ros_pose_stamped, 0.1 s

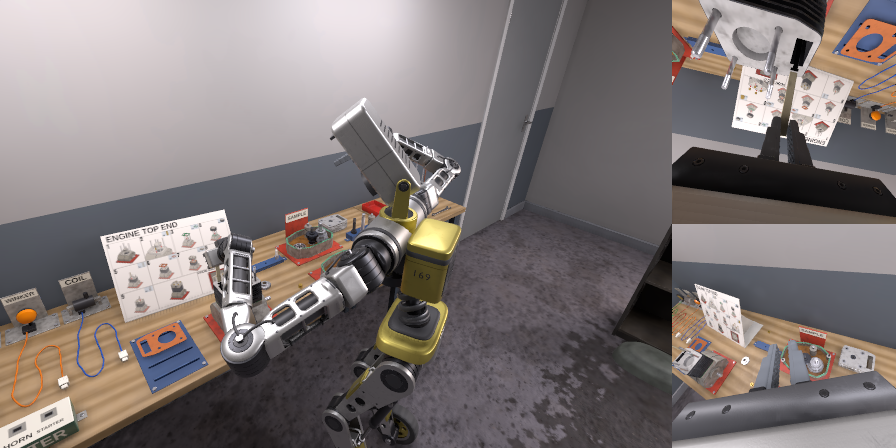R 405 -347 449, 80 17 -57, 20 -98 -1, 14. L 522 211 272, 73 -31 -61, 39 92 -1, 11. Base. Camera -201 860 893, 39 -79 -47, -88 -47 4
right_pose: {position: {x: 0.4048, y: -0.3471, z: 0.4486}, orientation: {x: -0.882, y: -0.088, z: -0.460, w: 0.049}}
right_gripper: {position: 0.0135}
left_pose: {position: {x: 0.5216, y: 0.2114, z: 0.2724}, orientation: {x: 0.175, y: 0.881, z: -0.090, w: 0.430}}
left_gripper: {position: 0.0108}
base: {forward: 0.0000, left: 0.0000, turn_left: 0.000}

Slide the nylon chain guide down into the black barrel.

right_pose: {position: {x: 0.4049, y: -0.3471, z: 0.4486}, orientation: {x: -0.882, y: -0.088, z: -0.460, w: 0.049}}
left_pose: {position: {x: 0.5216, y: 0.2114, z: 0.2634}, orientation: {x: 0.175, y: 0.882, z: -0.090, w: 0.428}}
left_gripper: {position: 0.0005}
